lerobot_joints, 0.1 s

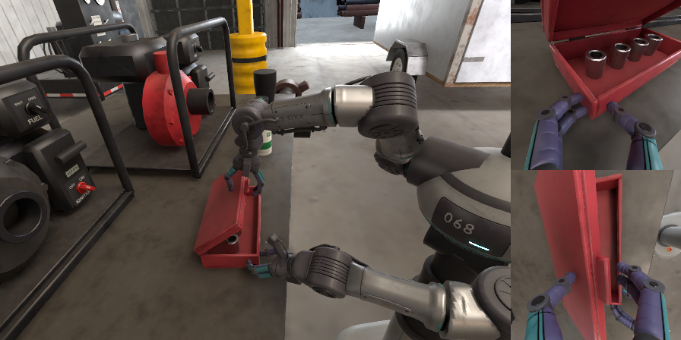R joints 136 -13 -57 90 -136 66 -18, 347 -352 119, 10 -16 -98, -77 61 -17, 43, tips 0 -27 96, 8 27 97, -8 27 97. L joints 79 -18 93 45 102 29 -118, 394 -244 21, 21 -85 -48, -97 -24 0, 22, tips 0 17 96, 8 -19 97, -8 -14 97. Torso joints 289. Camera 596 53 473, -48 -69 -54, -80 60 -5
{"right_j1.pos": 135.7, "right_j2.pos": -13.3, "right_j3.pos": -57.4, "right_j4.pos": 89.6, "right_j5.pos": -136.1, "right_j6.pos": 65.9, "right_j7.pos": -18.4, "right_grip.pos": 52, "right_thumb_x.pos": 0.0, "right_thumb_y.pos": -27.2, "right_thumb_z.pos": 96.2, "right_index_x.pos": 7.6, "right_index_y.pos": 27.2, "right_index_z.pos": 96.9, "right_middle_x.pos": -7.6, "right_middle_y.pos": 26.8, "right_middle_z.pos": 96.8, "left_j1.pos": 79.2, "left_j2.pos": -17.8, "left_j3.pos": 93.1, "left_j4.pos": 45.4, "left_j5.pos": 102.2, "left_j6.pos": 29.1, "left_j7.pos": -117.6, "left_grip.pos": 27, "left_thumb_x.pos": 0.0, "left_thumb_y.pos": 17.0, "left_thumb_z.pos": 96.1, "left_index_x.pos": 7.6, "left_index_y.pos": -19.1, "left_index_z.pos": 97.1, "left_middle_x.pos": -7.6, "left_middle_y.pos": -13.7, "left_middle_z.pos": 96.6, "t1.pos": 288.6}

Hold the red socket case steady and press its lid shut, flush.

{"right_j1.pos": 140.1, "right_j2.pos": -16.8, "right_j3.pos": -52.0, "right_j4.pos": 103.7, "right_j5.pos": -130.8, "right_j6.pos": 51.2, "right_j7.pos": -23.9, "right_grip.pos": 53, "right_thumb_x.pos": 0.0, "right_thumb_y.pos": -28.3, "right_thumb_z.pos": 96.2, "right_index_x.pos": 7.6, "right_index_y.pos": 27.4, "right_index_z.pos": 96.9, "right_middle_x.pos": -7.6, "right_middle_y.pos": 26.5, "right_middle_z.pos": 96.8, "left_j1.pos": 79.0, "left_j2.pos": -18.2, "left_j3.pos": 93.2, "left_j4.pos": 44.9, "left_j5.pos": 102.2, "left_j6.pos": 29.1, "left_j7.pos": -117.9, "left_grip.pos": 8, "left_thumb_x.pos": 0.0, "left_thumb_y.pos": 9.9, "left_thumb_z.pos": 94.2, "left_index_x.pos": 7.6, "left_index_y.pos": -12.6, "left_index_z.pos": 95.9, "left_middle_x.pos": -7.6, "left_middle_y.pos": -8.5, "left_middle_z.pos": 95.2, "t1.pos": 289.2}
